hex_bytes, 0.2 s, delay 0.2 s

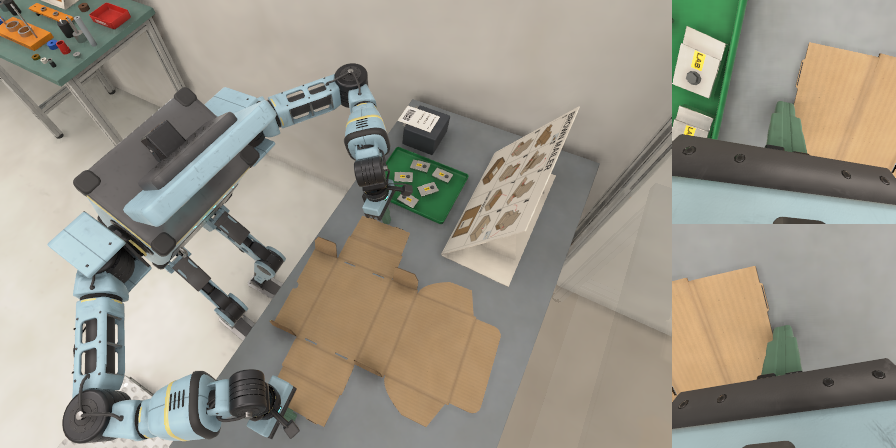R -180 1030 102, 25 96 -10, -44 1 -90, 0. L 76 1030 628, 23 97 -11, -44 1 -90, 0. Base. Camera 1864, -6 86 51, 100 7 0

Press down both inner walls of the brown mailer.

80E7EB7A8800800800FFF81F8037AB800800800FF2800800800
